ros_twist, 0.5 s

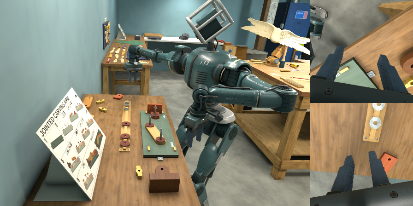R 274 -420 161, 2 -1 -100, 99 -14 2, 25. L 397 323 128, -1 0 -100, 97 24 -1, 57. Base. Camera 1030 909 631, -54 -75 -38, -83 56 6

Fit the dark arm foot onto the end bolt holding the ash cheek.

right_twist: {linear: {x: 0.000, y: 0.000, z: 0.000}, angular: {x: 0.00, y: 0.00, z: 0.00}}
right_gripper: {position: 0.025}
left_twist: {linear: {x: 0.219, y: 0.098, z: -0.044}, angular: {x: 0.00, y: 0.00, z: 1.16}}
left_gripper: {position: 0.057}
cmd_vel: {linear: {x: 0.000, y: 0.000}, angular: {z: 0.000}}
